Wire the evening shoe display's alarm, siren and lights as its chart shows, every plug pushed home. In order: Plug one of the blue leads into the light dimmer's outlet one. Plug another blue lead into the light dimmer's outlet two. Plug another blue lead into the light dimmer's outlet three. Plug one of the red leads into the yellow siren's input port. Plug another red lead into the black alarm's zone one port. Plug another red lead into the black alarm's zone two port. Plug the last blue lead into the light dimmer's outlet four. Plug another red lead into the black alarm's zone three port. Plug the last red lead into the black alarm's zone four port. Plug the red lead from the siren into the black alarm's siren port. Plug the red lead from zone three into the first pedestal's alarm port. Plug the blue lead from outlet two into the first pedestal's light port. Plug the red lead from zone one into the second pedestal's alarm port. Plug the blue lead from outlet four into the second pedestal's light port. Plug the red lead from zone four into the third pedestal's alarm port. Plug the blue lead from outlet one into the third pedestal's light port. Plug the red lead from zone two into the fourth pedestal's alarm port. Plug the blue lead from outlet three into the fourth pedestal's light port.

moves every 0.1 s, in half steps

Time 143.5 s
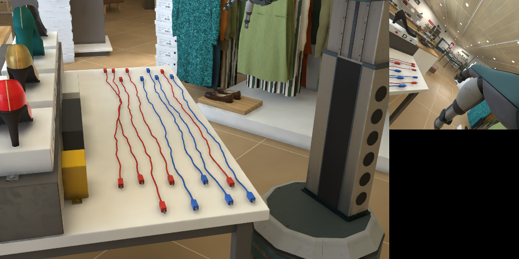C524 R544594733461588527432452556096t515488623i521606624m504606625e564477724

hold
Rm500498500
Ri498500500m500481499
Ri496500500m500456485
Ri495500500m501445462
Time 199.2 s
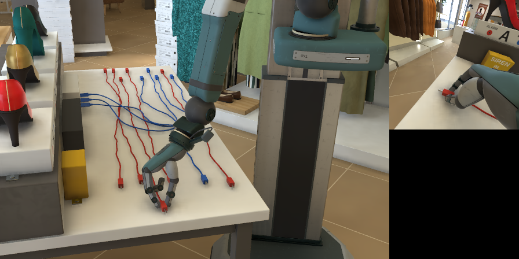C524 R484654488510590458403500476000t516536624i517558625m506544569e530527543

R495456507497510492500t501509497i500491497m500500497
R490462513494518487500t501507498i501493498m500500497
R484470519491524484500m500500497
R480476524490528481500m500500497
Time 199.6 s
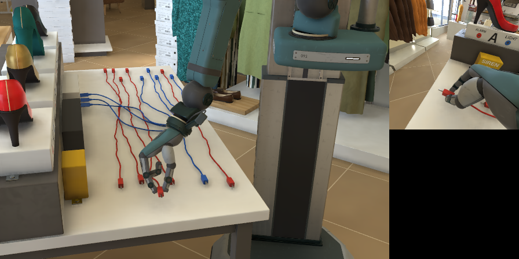C524 R482646491512587453401508488002t515535624i516558625m506544566e531519546

R479484526490528481500
R479490526492528482500
R479494526492530482500
R478494528492530482500
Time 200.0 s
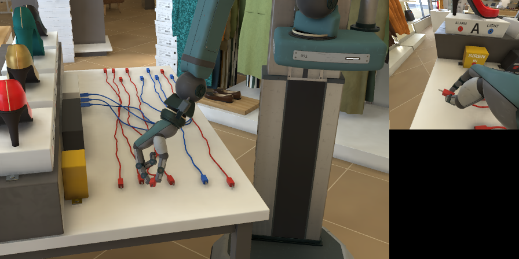C524 R478643496513582444403522509002t515535624i516558626m507544564e529517550

R479494526492530482500
R479496526491530484500
R479498526491530484500
R482500525491530484500
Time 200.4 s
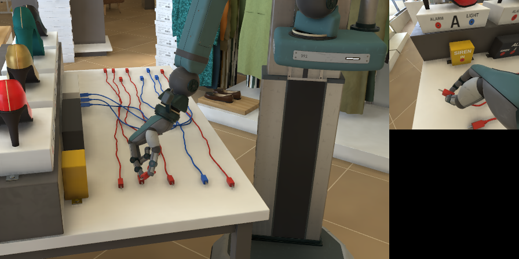C524 R473642501510576436411535528002t515535624i516558626m507544564e527515553

R482500525491530484500
R480500524493530484500
R480500524493530484500
R480500524493532484500
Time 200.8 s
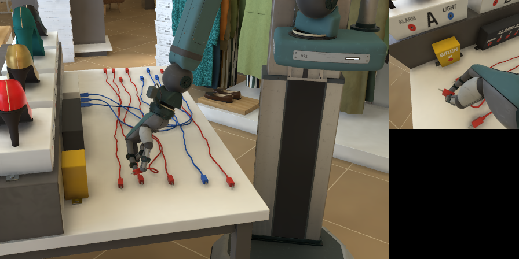C524 R469642506504571430424548544002t516535624i516558626m507544564e526515556

R479500522491532484500
R479502522493532484500
R477504521492532486500
R475504520492532486500
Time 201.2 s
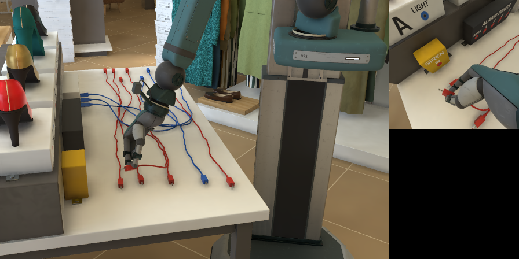C524 R464642510494566425443559557002t516535624i516558626m507544564e524516558

R473506519492532486500
R472508517494532487500
R470512512495532485500t502509498i502490497m500501499
R467516507494532487500t501507498i501492497
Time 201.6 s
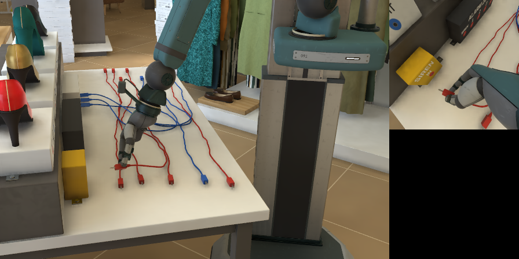C524 R458644513483564425465567565002t516535624i516558626m507544564e522519559

R468516500495526490500t501509497i501491497
R474516496497520490500t501511496i501489496
R478514496498514495500t501510497i501491497
R482512497499510497500t501508498i501492498
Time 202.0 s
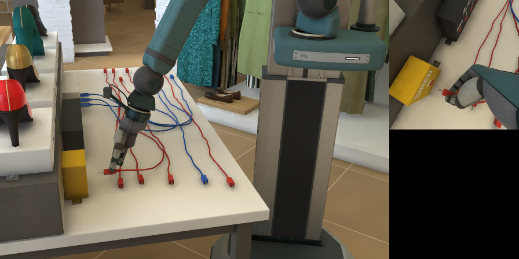C524 R451648513475563426481571567002t516535624i516558625m507545563e519525558

R486508497t501507498i501493498
R492506499
hold
hold
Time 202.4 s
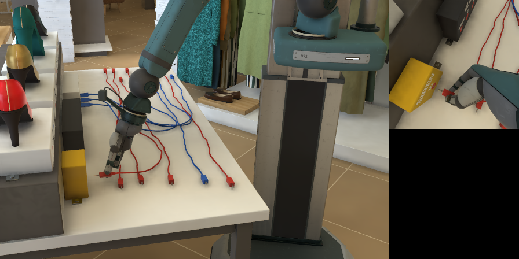C524 R449649512474563427483572567002t516535624i516558626m507545563e518527558

hold
R492506499498504499500
R486510499498506499500
R484508498
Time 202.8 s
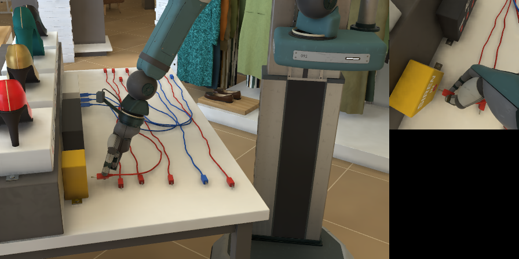C524 R447650512473562427485572567002t516535624i516558626m507545563e518529558

R486502497500502500500
R488498497
R490500498
R488500497
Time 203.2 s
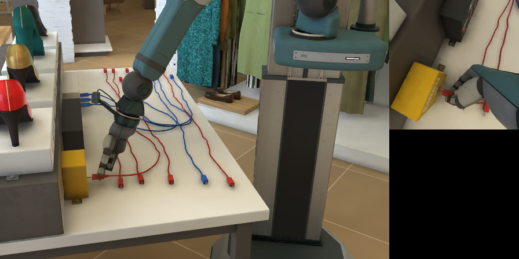C524 R444650511472562427485572567002t516535624i516558626m507545563e517531558

R488500497501502498500
R493498497t502508498i501491497
Rt503510497i502490496
Rt504512497i502488496
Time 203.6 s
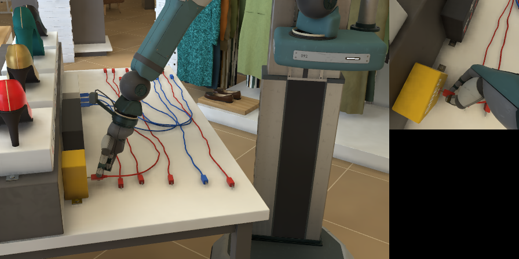C524 R444650511472563427487572568002t515535624i516558625m507545563e517532558

Rt504513496i502487495
R494498498t504518494i503482493
R491498496500502500500t505526489i505474487
R487498495501504498500t506528488i506472486
